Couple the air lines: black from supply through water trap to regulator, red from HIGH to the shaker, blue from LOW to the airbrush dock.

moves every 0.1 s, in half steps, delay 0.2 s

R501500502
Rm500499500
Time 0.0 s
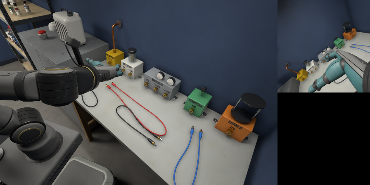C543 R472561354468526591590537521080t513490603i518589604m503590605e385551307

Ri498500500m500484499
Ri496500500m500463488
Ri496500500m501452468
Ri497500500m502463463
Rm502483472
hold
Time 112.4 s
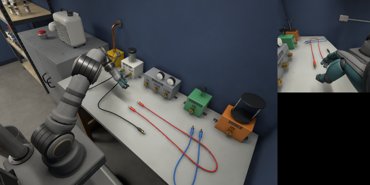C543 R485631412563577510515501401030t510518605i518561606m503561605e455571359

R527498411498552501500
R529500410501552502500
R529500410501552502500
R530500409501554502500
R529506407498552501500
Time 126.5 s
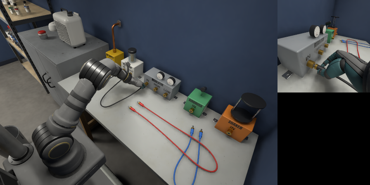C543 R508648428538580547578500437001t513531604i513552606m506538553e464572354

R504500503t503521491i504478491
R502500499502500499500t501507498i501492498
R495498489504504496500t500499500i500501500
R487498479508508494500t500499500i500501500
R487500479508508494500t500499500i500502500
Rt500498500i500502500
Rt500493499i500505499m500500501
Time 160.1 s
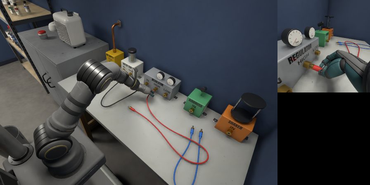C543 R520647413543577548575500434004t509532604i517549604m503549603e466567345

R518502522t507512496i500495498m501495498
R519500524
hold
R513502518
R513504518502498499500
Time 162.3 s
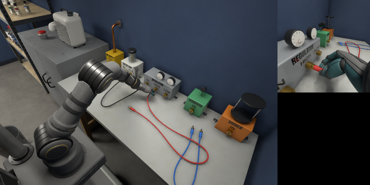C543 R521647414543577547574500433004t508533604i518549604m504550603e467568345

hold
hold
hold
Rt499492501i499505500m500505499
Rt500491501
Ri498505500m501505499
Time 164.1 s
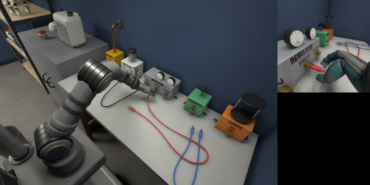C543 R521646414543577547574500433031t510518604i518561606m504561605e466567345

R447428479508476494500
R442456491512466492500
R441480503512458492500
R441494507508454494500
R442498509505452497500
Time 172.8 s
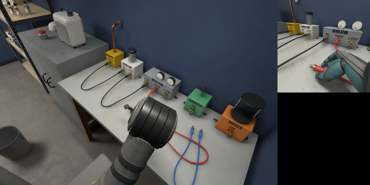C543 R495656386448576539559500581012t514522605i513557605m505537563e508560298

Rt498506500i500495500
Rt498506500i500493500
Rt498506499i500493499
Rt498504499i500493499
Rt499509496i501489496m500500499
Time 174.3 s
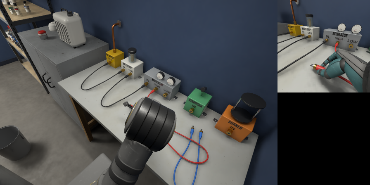C543 R495650386448576538559500581001t514530604i513552606m505537556e506557294

R502432499m500501498
R502456499
Rt501514495i502485495
Rt501511496i502488496m500500499
hold
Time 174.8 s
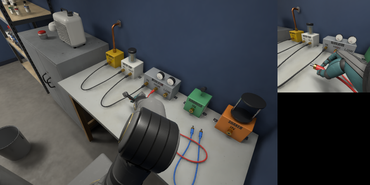C543 R495636386448576538559500581002t513530605i513552606m505538553e505553284

hold
hold
R537500479500514500500
R571498458502530499500
R600498441502544499500
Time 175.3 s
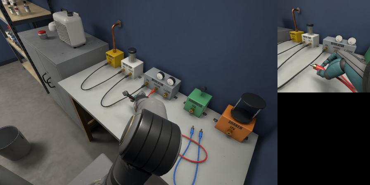C543 R495635386448576538559500581003t514529605i513551606m505538552e505553284

R610498434502548499500
R613500435502550499500
R613500435502550499500
R613498435504550498500t501512496i502488496
R613498435504550498500t501515495i502486495
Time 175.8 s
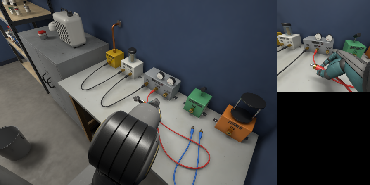C543 R515635375461576553580499560003t514529605i513551606m505538552e495549279

R613498435504550498500t501517494i503483494
R610500434502550499500t501519493i503482493
R610500434502550499500t502520492i504479491
R611498435502550499500t502522491i504478490
R611498435502550499500
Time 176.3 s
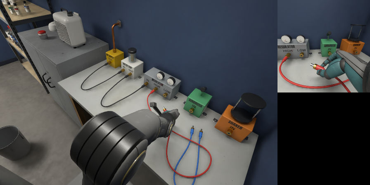C543 R538635363482575564596498529002t514530605i513551606m505538552e490548277

R611500435502550499500
R611500435502550499500
R611500435502550499500t501520492i502480492
R611500435502550499500t502522490i503478490
R612502437504550500500t501516494i500484494
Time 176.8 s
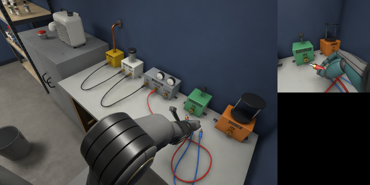C543 R561635350506573568600497495002t514530605i515551606m505538552e493548277

R612510437504550500500t502518493i499482492
R610522438504550500500t501512496i501488496
R605544441503548501500t500514495i502486495
R599562448503544501500t500516494i503484494
R587570468502536499500t500519493i503482493
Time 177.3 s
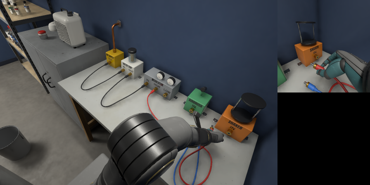C543 R585637338529572564592498461002t515529605i513551606m505538552e502551280

R572564488502526499500t501521492i504480492
R547542501t501522490i504478490
R524522504
Rt500516494i503484494
Rt499510497i501489496
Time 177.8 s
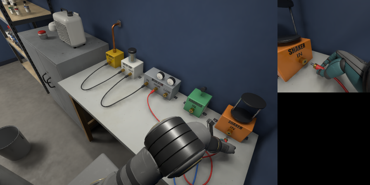C543 R600648333541571558582499443002t515530605i513551606m505538552e516560285

hold
hold
Rt499512496
R501500502
R507498510497494499500
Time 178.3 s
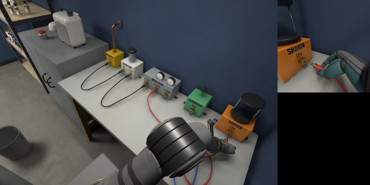C543 R601649333541571557582499443003t515529605i513551605m505538552e518561285

R516498519493486499500
R520498521493486499500
R519498520496490500500
R512498514
hold
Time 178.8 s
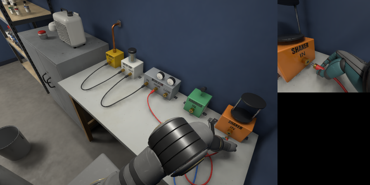C543 R603649336538572558585497448003t515529605i513551605m505538552e519562286

hold
hold
R505500502502496499500
R509502504504494498500
R510502506
R510502506
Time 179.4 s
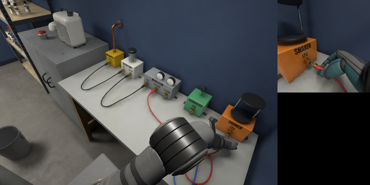C543 R604649337537572558586497449003t515529605i513551605m505538552e519563287

R507502505
R508504503
hold
R506506499
hold
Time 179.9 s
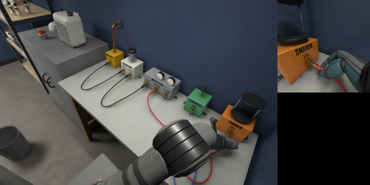C543 R606649338536571560587497451003t514529605i513551605m505538552e521564286

R504504498
R502500499497506504500
R499496503495512507500
R498490505491518509500
R497488508490520512500
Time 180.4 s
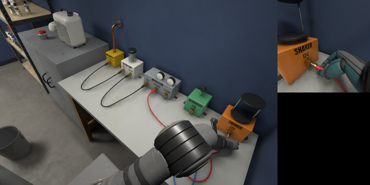C543 R606650338537572560587497450003t514529605i513551605m505538552e522565287

R498488510490518512500
R496490511492516511500i502489497
R497492508t501514496i502487496
R498496505496506504500t502516495i503485495
Rt502518493i503482493
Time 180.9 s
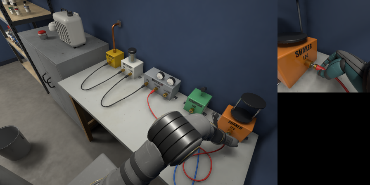C543 R606648339538577550580500440003t513529605i513551605m505538552e519564292

Rt502519492i504480492
Rt502521491i504478491
Rt502521491i502477490
Ri497477489
Rt505521491
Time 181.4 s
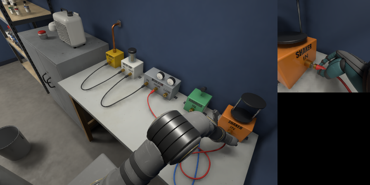C543 R606648339538579548578500438001t513531604i520551606m505538552e518564292

Rt504515495i502483494
R501500502t504512496i502487496
R501500506t503514495i502486495
R504500512
R504500513t504516494i503484494
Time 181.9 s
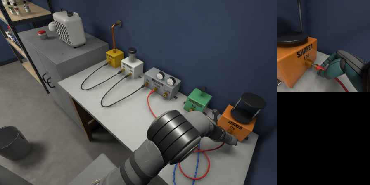C543 R605648340538579548579500438002t513530605i513552606m505538552e518564292

R505500515t504519493i503481493
Rt505522491i504478491
Rt505524489i504476489
Rt506527487i506474487
R504502507t505528487i505472486
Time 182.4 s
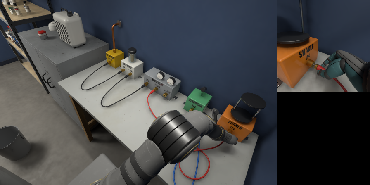C543 R606648341538579548578500438002t512530605i513551606m505538552e519565293

hold
Rt504525488i505475488
Rt502512496i502488496
R502500504t500499500i500501500
R496500493504504498500
R490500480507508496500t501498500i500501500
R488500477509510496500t501498500i500501500
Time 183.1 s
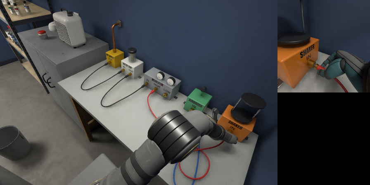C543 R606648341538579548578500438003t513530605i513553606m505538552e519565293

R493498481t500497500i500503500
Rt499492499i500505499m500499504
Rt499492499m500499503
Ri500502500m500499507
Rt500498500m500499506
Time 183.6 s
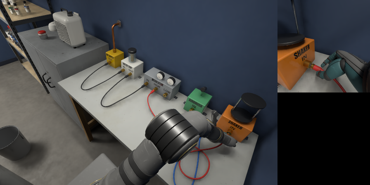C543 R605648338542576549575501434009t514525605i513556606m505537553e517563292

R500500500t500499500i505502500m499495505
Rm499498509
Rm499505514
Rm500507515
Rm500509515
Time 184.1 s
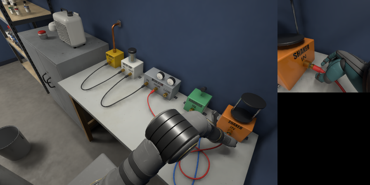C543 R605648338542576549575501434014t513519604i516559605m505533562e517563292

Rm500512514
Rm500513513
Rm500511511
Rm499508509
Rm499506507
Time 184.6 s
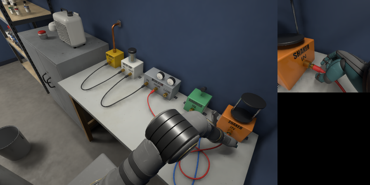C543 R605648338542576549575501434022t513519604i518560605m505547586e517563292

Rm499505507
Rm500505506
Rm500505506
Rm500506506
Rm500502502
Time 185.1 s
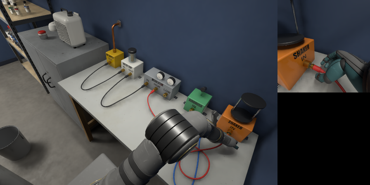C543 R605648338542576549575501434028t513519604i518560605m503558599e517563292

R500500500499500498500m500503502
R496502502497502499500m500503502
Rm500503502
hold
hold
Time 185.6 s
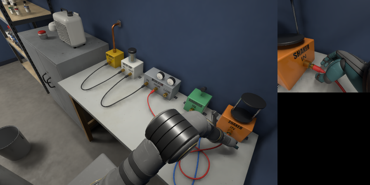C543 R604648338542576549575500434031t513519604i518560605m503564604e517563293

Ri500497500m500498500
Rt500507501i501495501m500495501
Rt500508501i501493500m500493499
Rt500509500i500492499m500492499
Rt501511499i499491498m500492498
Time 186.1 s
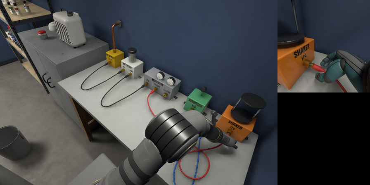C543 R604648338543577548575500434026t513521605i518557606m503563606e517564293

Rt502512498i500491498m500493499
Rt502513497i500491497m500493498
Rt502515496i500491497m500493498
Rt501515495i499491496m500493498
Rt501515495m500493498
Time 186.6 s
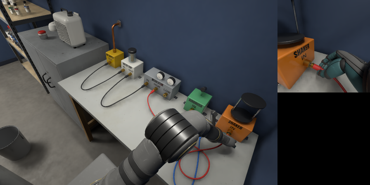C543 R604648338543577548575500434009t513529605i519551605m503551603e517564293

Rt501515495m500493498
Rm501493498
hold
hold
R505498502
R511496504
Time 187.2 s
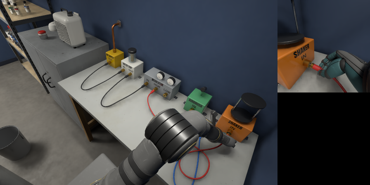C543 R604648338543577548575500434005t511530605i519549604m504547603e517564293

R513494507m500491495
R514494511
R514498515i499494498
R513500518t505515495i499496498
R514502520t507515496i500497499
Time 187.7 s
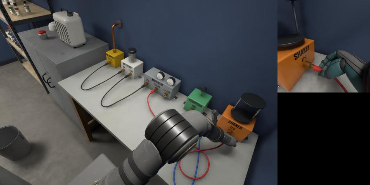C543 R605647338543577548575500434004t508530605i519547603m504546603e518564293

R516500523t506516495i499495498m500494497
R517502525
R516502528
R512502523
hold
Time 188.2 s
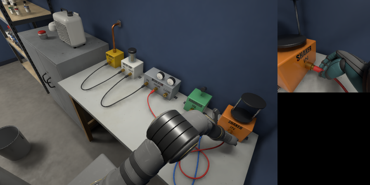C543 R606647340543577547574500433004t506529605i518546603m504546602e519565294

Rm500496499
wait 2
R507502514
R503502505
R500502500
R497502495
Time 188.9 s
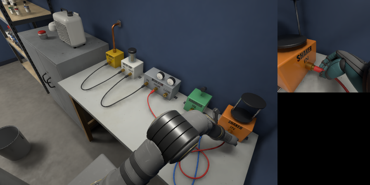C543 R606647340543577547574500433004t505530604i518546603m503547601e519565294

R497502495
hold
Rt506515495m501494497
Rt505515495
Rm500495498
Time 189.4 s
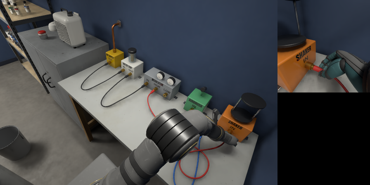C543 R606647339543577548575500434004t507530604i518547603m503548603e518564293

Rt504515495
Rt501492500i499505500m500505499
Rt503493500m502505499
Ri498505500
Rt501492500i499504500m501505499
Rt499490499i500506500m500507501
Rt499494500i501508502m499509503
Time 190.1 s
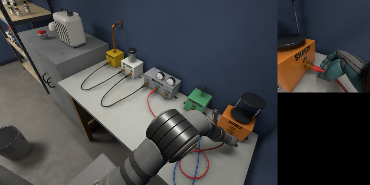C543 R606647339543577548575500434014t510524604i517551603m505552602e518564293

Ri501507502m499506503
Rt500501500m499503502
Ri501502501
hold
hold
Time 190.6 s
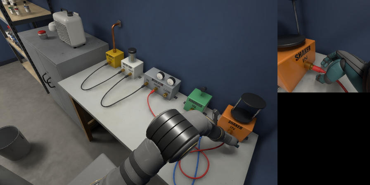C543 R606647339543577548575500434030t509518604i518561605m504561605e518564293

hold
R496470497
R489442492500498500500
R471414483
R449408479500494500500
R418430492500488500500
R393458514498482501500
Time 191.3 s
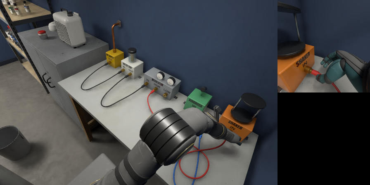C543 R603638338542577548575500434030t509518604i518561605m504561605e514560290

R377484531498478501500
R372498540496476502500
R378522537499478503500
R389546533499480503500
R412580526499486503500
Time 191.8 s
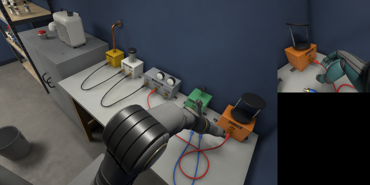C543 R581631341536577553583499444030t509518604i518561605m504561605e499551284

R437600521498490501500
R462584513
hold
hold
hold
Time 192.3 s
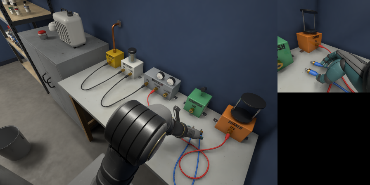C543 R566646346531578555588499452030t509518604i518561605m504561605e499552287

hold
hold
R520518512508494498500t503502500i495498500m501477477
R534536523515490495500m502475457
R536544527515490495500i496498500
R524540521512494496500t502512498i500490498m501496478
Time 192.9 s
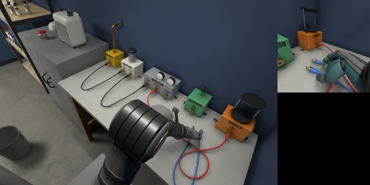C543 R566648347531577557588500453022t511519604i516560605m503547594e501553289

R512532514t501501500i500499500
R507526510t501511498i501488497m500500498
R504520507t500495501i499504501m500501500
hold
Ri499507501
